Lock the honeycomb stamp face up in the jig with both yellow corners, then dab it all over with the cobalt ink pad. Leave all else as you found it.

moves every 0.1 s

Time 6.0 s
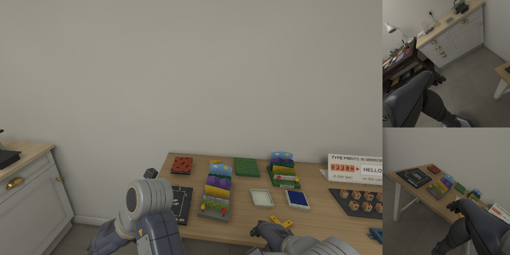C525 R543625324490599510502490600096t515488623i521606624m504606625r487607622l472604602e582635255 L456618323510599509599491495096t515512623i521394624m504394625r487393622l472396602e508601254 E493524

R499499499 L499500499
L499500500500501500500
L496501506500504500500
L492503516499509499500
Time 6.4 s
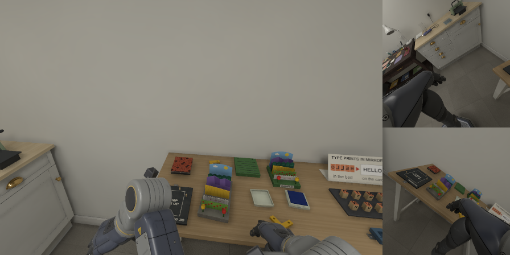C525 R543625324490599510502491600096t515488623i521606624m504606625r487607622l472604602e583635255 L455618325510599509599491493096t515512623i521394624m504394625r487393622l472396602e508602255 E493524

L487506527499514499500
L482508536499519499500
L476509543500523500500
L470509548502525501500
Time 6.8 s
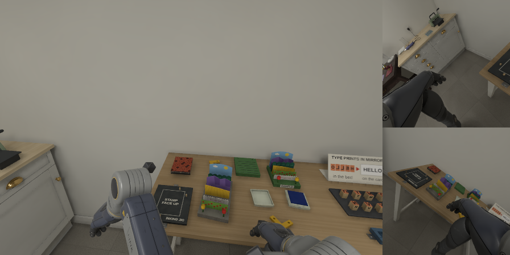C525 R543625324490599510502491600096t515488623i521606624m504606625r487607622l472604602e583635255 L446622343512599503592490461096t515512623i521394624m504394625r487393622l472396602e503600267 E493524

L463509550504526503500
L456508549505525505500e471498536
L451506546507523506500e469496534
L449502541509521507500e467497531
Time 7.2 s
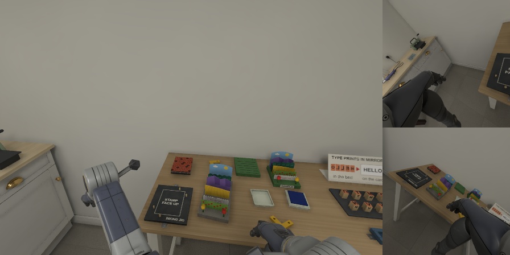C525 R543625324490599510502491600096t515488623i521606624m504606625r487607622l472604602e583635255 L427626364507600506572499430096t515512623i521394624m504394625r487393622l472396602e490599283 E493524

L448500534509517508500e467499526
L450499526509513509500e469500521
L456498519508510508500e474499516
L466497512506506507500e480499511
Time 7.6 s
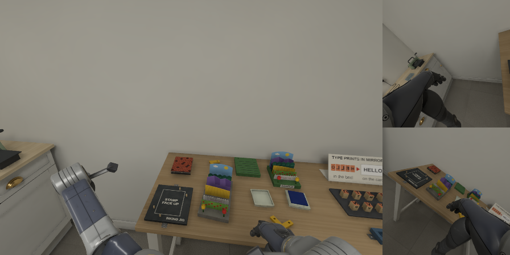C525 R543625324490599510502491600096t515488623i521606624m504606625r487607622l472604602e583635255 L409625375498599516557514419096t515512623i521394624m504394625r487393622l472396602e477598293 E493524

L478498506504503505500e487500506
L490499502
hold
hold
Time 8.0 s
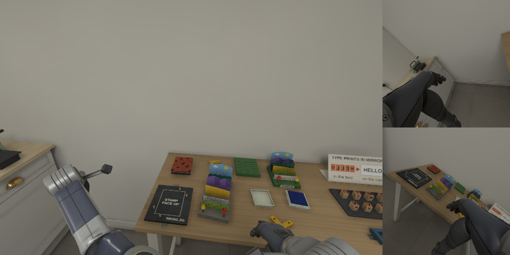C525 R543625324490599510502491600096t515488623i521606624m504606625r487607622l472604602e583635254 L403625378494598519554519418096t515512623i521394624m504394625r487393622l472396602e474598295 E493524

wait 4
L499499498
hold
L499499498
hold
hold
hold
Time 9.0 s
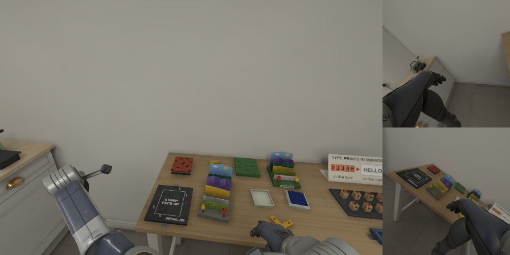C525 R543625324490599510502491600096t515488623i521606624m504606625r487607622l472604602e583635254 L402625377494598519555519418096t515512623i521394624m504394625r487393622l472396602e474598295 E493524

Le492514497
Le484526494
Le481526493
Le480523493
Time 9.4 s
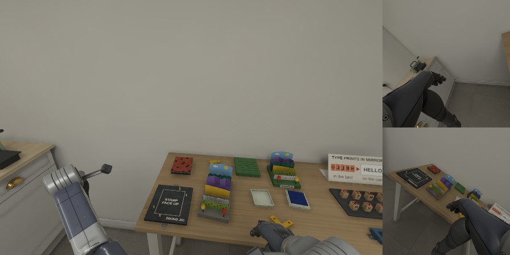C525 R543625324490599510502491600096t515488623i521606624m504606625r487607622l472604602e583635255 L402625377494598519555519418096t515512623i521394624m504394625r487393622l472396602e468606293 E493524

Le479522493
Le478520493
Le477517493
L500499499e476515493
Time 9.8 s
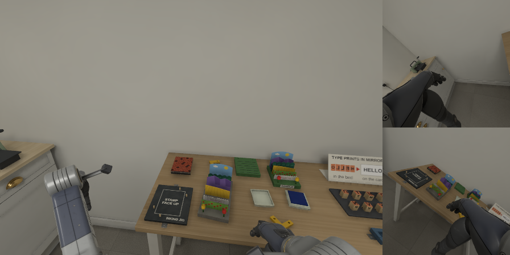C525 R543625324490599510502491600096t515488623i521606624m504606625r487607622l472604602e583635255 L402625377494598519555519418096t515512623i521394624m504394625r487393622l472396602e459615289 E493524

Le476514493
Le476512494
Le476510494
hold
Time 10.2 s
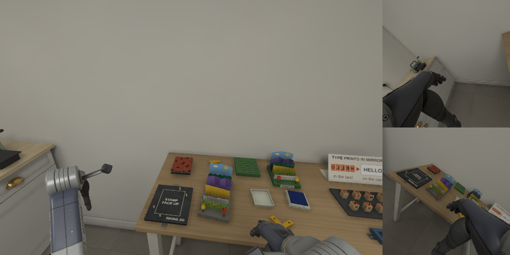C525 R543625324490599510502491600096t515488623i521606624m504606625r487607622l472604602e583635255 L402625377494598519555519418096t515512623i521394624m504394625r487393622l472396602e448621287 E493524

hold
Le497501499
hold
hold
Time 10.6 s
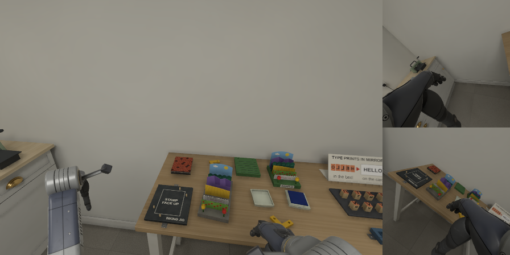C525 R543625324490599510502491600096t515488623i521606624m504606625r487607622l472604602e583635255 L402625377494598519555519418096t515512623i521394624m504394625r487393622l472396602e446621286 E493524

hold
B503498499
B509495497
B516491494
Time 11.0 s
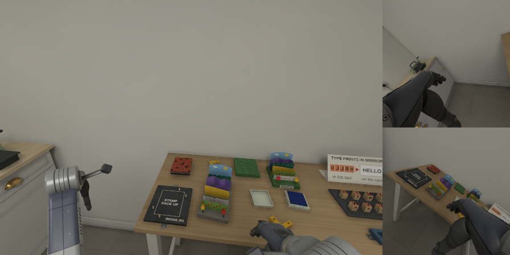C525 R543624324490599510502490600096t515488623i521606624m504606625r487607622l472604602e584635257 L403624378494598519555519418096t515512623i521394624m504394625r487393622l472396602e447621288 E493524

B523487491
B529483489
R502501501 B535479487
B540476485
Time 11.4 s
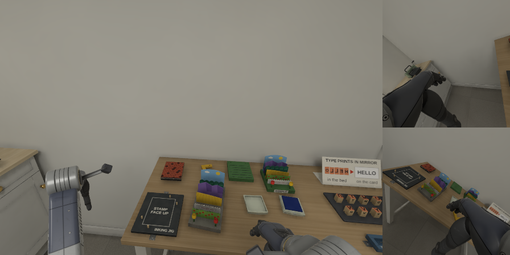C525 R543625324490599510502491600096t515488623i521606624m504606625r487607622l472604602e584635256 L403625378494598519555519418096t515512623i521394624m504394625r487393622l472396602e447621287 E493524

B545473483
B548471482
B551469481
B553468480
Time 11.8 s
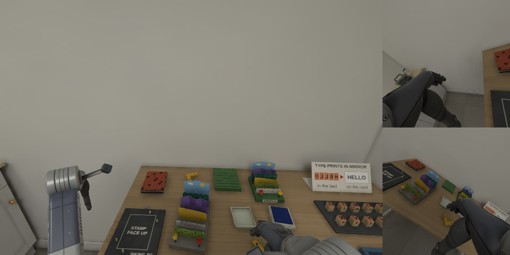C525 R543625324490599510502491600096t515488623i521606624m504606625r487607622l472604602e583635255 L403625378494598519555519418096t515512623i521394624m504394625r487393622l472396602e447621286 E493524

B555467479
B555467479
B554468480
B553469481
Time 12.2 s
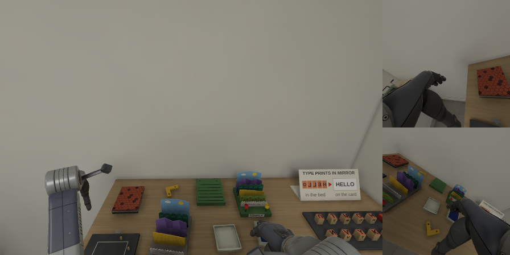C525 R543625323490599510502491600096t515488623i521606624m504606625r487607622l472604602e583635254 L402625377494598519555519418096t515512623i521394624m504394625r487393622l472396602e446621286 E493524

B550470481
B547472482
B543475484
B538477486
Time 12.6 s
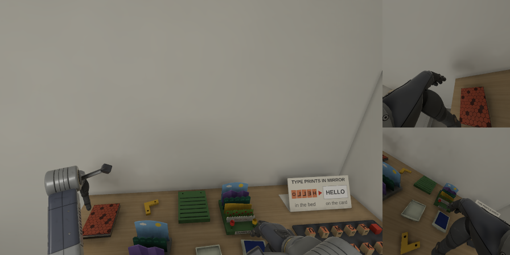C525 R543625323490599509502491600096t515488623i521606624m504606625r487607622l472604602e582635254 L402625377494598519555519418096t515512623i521394624m504394625r487393622l472396602e446621285 E493524

B532480488
B527484490
B520489492
B513493495
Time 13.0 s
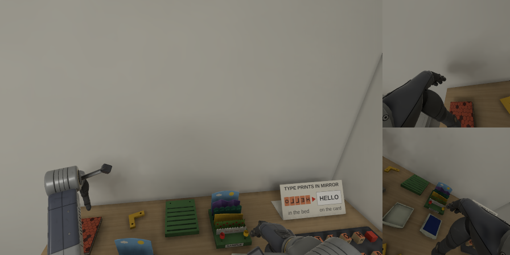C525 R543625323490599509502491600096t515488623i521606624m504606625r487607622l472604602e582635253 L402624377494598519555519418096t515512623i521394624m504394625r487393622l472396602e446621285 E493524

B506496498
hold
hold
hold
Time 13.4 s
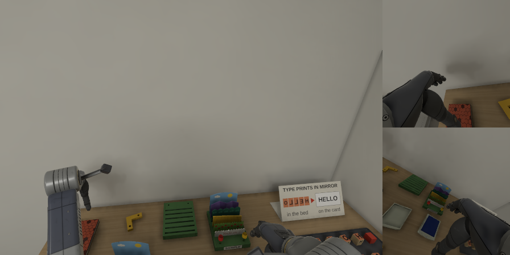C525 R543625323490599510502491600096t515488623i521606624m504606625r487607622l472604602e583635254 L402624377494598519555519418096t515512623i521394624m504394625r487393622l472396602e446621286 E493524

hold
hold
L500500500
hold
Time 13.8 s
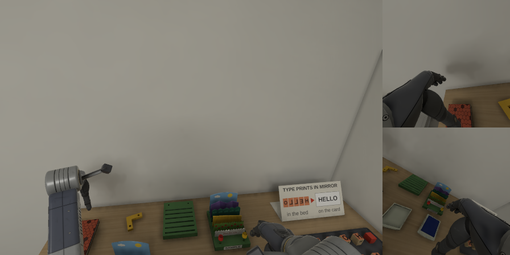C525 R543625324490599510502491600096t515488623i521606624m504606625r487607622l472604602e583635255 L402625377494598519555519418096t515512623i521394624m504394625r487393622l472396602e446621286 E493524

hold
E502504
E512523
E527554
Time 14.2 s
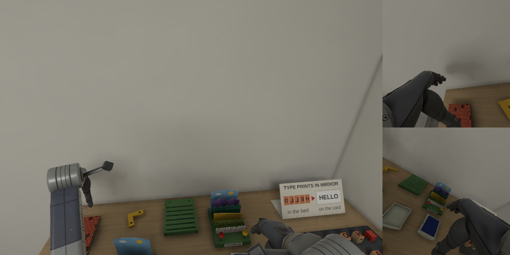C526 R545624323490599510504491599096t515488623i521606624m504606625r487607622l472604602e583635254 L405624379495598519553519418096t515512623i521394624m504394625r487393622l472396602e447621287 E494526

E543586
E553607
E555610
E547594
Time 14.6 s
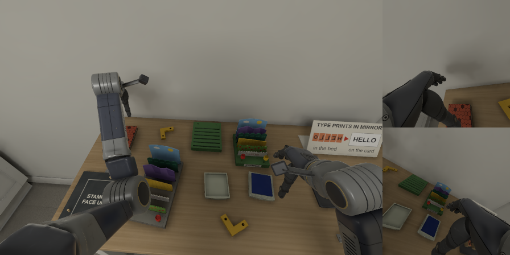C550 R563615315492599511523491597096t515488623i521606624m504606625r487607622l472604602e587626240 L437615398498598520536519409096t515512623i521394624m504394625r487393622l472396602e460612299 E506550

E531562
hold
hold
hold
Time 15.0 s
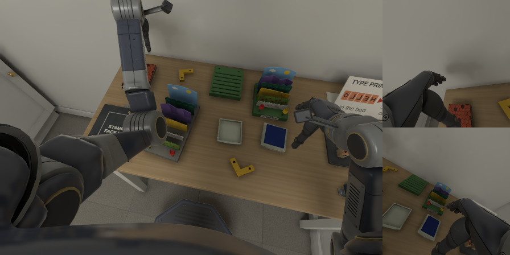C562 R571611311494599512533491594096t515488623i521606624m504606625r487607622l472604602e588622234 L454611406501598520526519405096t515512623i521394624m504394625r487393622l472396602e468608306 E512562

hold
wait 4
Li501500500m501500500r500516501l500505502
Li502500500r500544493l502529507
Li502500500m502500500r502561465l506557491
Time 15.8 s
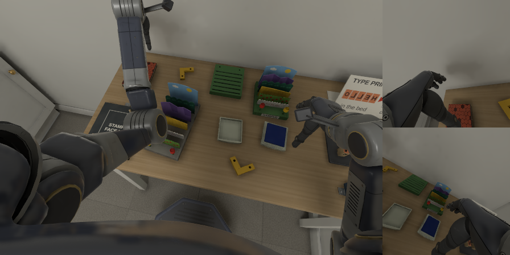C562 R572611311494599512534491594096t515488623i521606624m504606625r487607622l472604602e588622234 L455611406501598520526519405096t515512623i522395624m505394625r487415622l472406607e468608306 E512562

Lr503546448l507557463
Lr502518459l504531455
Lr501503483l500507469
Ll500500490
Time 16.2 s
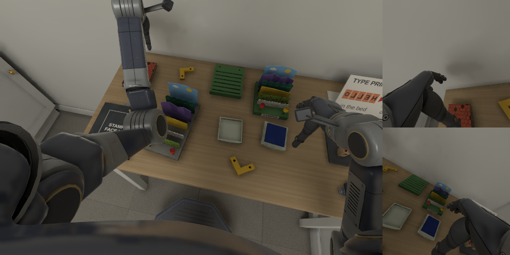C562 R572611311494599512534491594096t515488623i521606624m504606625r487607622l472604602e588622234 L455611406501598520526519405096t515512623i523394624m506394625r490460571l478462564e468608306 E512562

L500499499t500498501i500504501m500502500r500500495l501499495
R500499500 L510500491502504500500t500489501i500508501m500511500
R500499501501500499500 L523500481505508500500
R501499503502500499500 L533500473507511501500t500494500i501505500m500505500
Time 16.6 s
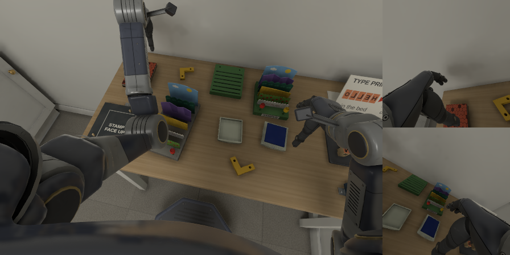C562 R572611312494599513533490594096t515488623i521606624m504606625r487607622l472604602e588622234 L460611403502597523521522405086t515503624i523402625m506403625r490460566l479461559e469611302 E512562

R502499504503500499500 L539500468508513501500t500498500m500501500
R502499504503500498500 L540501465508514500500i500502500m500501500
R501499504503501498500 L540502464507515499500
R501499505503501498500 L538503464506515499500
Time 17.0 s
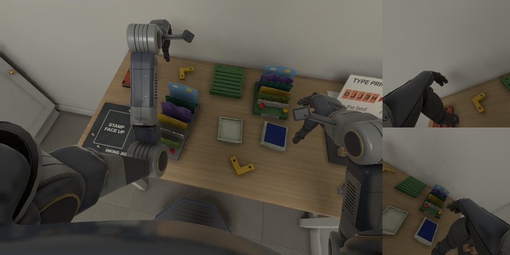C562 R573611314496599516533486593096t515488623i521606624m504606625r487607622l472604602e586622233 L476611391506594533503533406082t515501624i524405625m506404625r490460566l479461559e468621287 E512562

R501499506503500498500 L537503464506515500500
R501499506503500498500 L537503463506514500500
R501500505503500498500 L536504461505514499500
R502500505503500498500 L534507460503515500500
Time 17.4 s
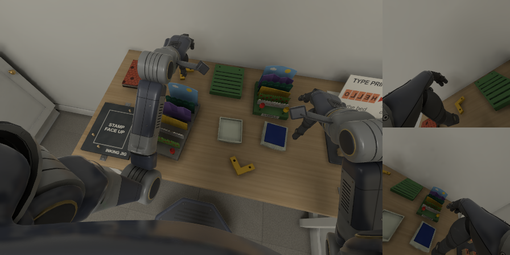C562 R574611318500598521533480592096t515488623i521606624m504606625r487607622l472604602e585623233 L495613373516590540480543412081t515501624i523405625m506405625r490460566l479461559e462628272 E512562

R502500505503500499500 L532509461501515501500
R502500506503500499500 L531512461500514501500
R502500507503501498500 L531514460500514501500
R501501506503501498500 L530515459500515501500
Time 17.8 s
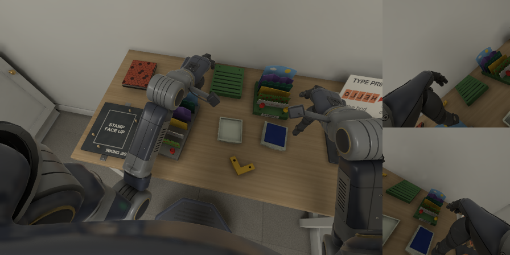C562 R575611320501597525533476591096t515488623i521606624m504606625r487607622l472604602e584624232 L508617358522590538463543418081t515501624i523405625m506405625r490460566l479461559e456630262 E512562

R501501506503500498500 L528515459500515501500
R502501506503500498500 L527515458499514501500
R502501506503500498500 L526515458498514503500
R502502506503500498500 L525516458497515504500
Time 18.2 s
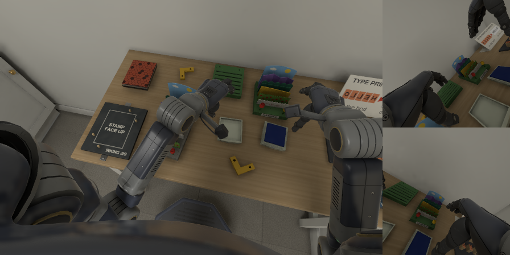C562 R576612324505595529533471590096t515488623i521606624m504606625r487607622l472604602e581625231 L523625337527591531442541430081t515501624i523405625m506405625r490460566l479461559e449631255 E512562

R502502506503500498500e497501496 L525517458496515505500
R502502506503500499500 L524518458494514507500
R502502506503501499500 L522519458494514509500
R502503506503501498500 L521520459494514510500
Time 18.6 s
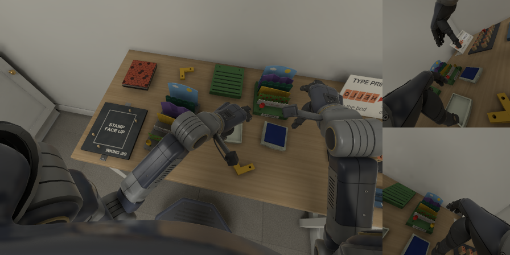C562 R578613327506594533532467589096t515488623i521606624m504606625r487607622l472604602e579625230 L533633320524595519426531440081t515501624i523405625m506405625r490460566l479461559e448631255 E512562

R502503507503500498500 L520520460494514510500
R502503507503500498500 L518520461494514510500
R501503506503500498500 L516520463494513511500
R501504506503500498500 L513521469494511510500
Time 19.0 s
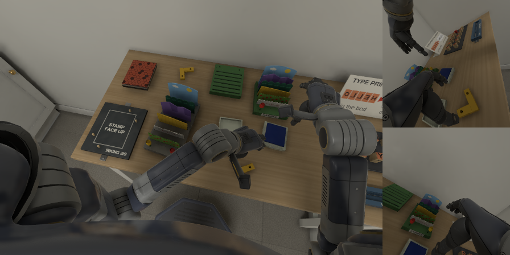C562 R579615331510592537531462587096t515488623i521606624m504606625r487607622l472604602e576626229 L542643300509599505410510458081t515501624i523405625m506405625r490460566l479461559e452631258 E512562

R502504506503500498500 L510523477496508507500
R501503504503500499500 L505519487498504504500
R500502503 L501511495
L499505499
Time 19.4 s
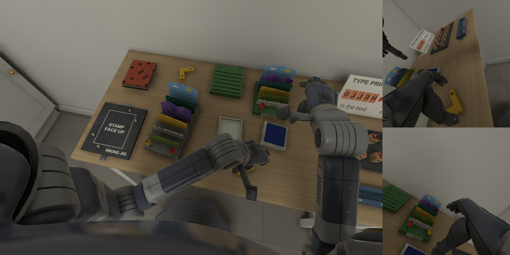C562 R580616334511591541531458585096t515488623i521606624m504606625r487607622l472604602e573627228 L545651294501600501406502465081t515501624i523405625m506405625r490460566l479461559e453631259 E512562

hold
hold
L499499499
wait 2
R498499498
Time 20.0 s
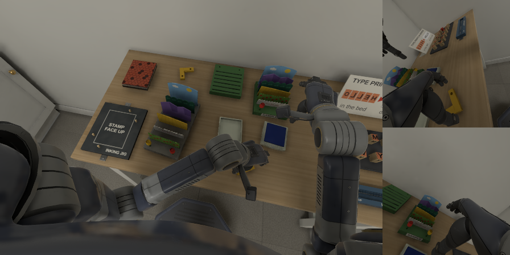C562 R580616334511591541531458585096t515488623i521606624m504606625r487607622l472604602e573627228 L545652294502600501407502464081t515501624i523405625m506405625r490460566l479461559e453631259 E512562

hold
hold
L500508500500501500500
L500516500
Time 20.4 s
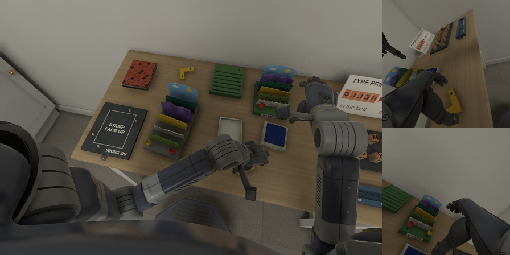C562 R580616334511591541531458585096t515488623i521606624m504606625r487607622l472604602e573627228 L545653294502600501406502465081t515501624i523405625m506405625r490460566l479461559e453631259 E512562

L499517500
R499499499 L499514500t500495500i500504500m500504500
L499510499t500488500i500512500m500512500
L499507499t500488500i500512500m500512500
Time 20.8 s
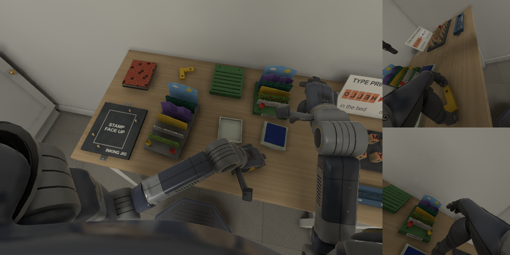C562 R580616334511591541531458585096t515488623i521606624m504606625r487607622l472604602e573627228 L545660294502600501406502465071t515496624i523410625m506410625r490460566l479461559e451631258 E512562

Lt500498500i500501500m500501500
Lt500494500i500501500m500500499r500500499l500500499
Lt500488500i500503500m500503499r500500497l500500497
Lt500487500i500506500m500506500
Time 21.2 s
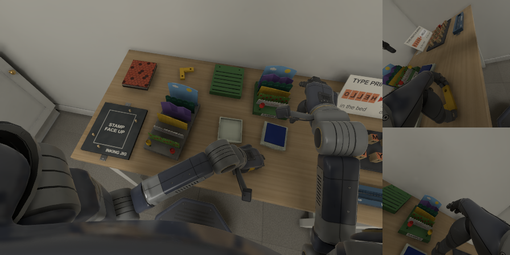C562 R580616334511591541531458585096t515488623i521606624m504606625r487607622l472604602e573627228 L545661294502600501406502465064t515491624i524413625m506413625r490460565l479461558e450631258 E512562

Lt501487499i500508500m500508500r500500497l501500497
Lr500500497
Li499508500r500500497l501499498
Lr500500497l500500498
L499499499
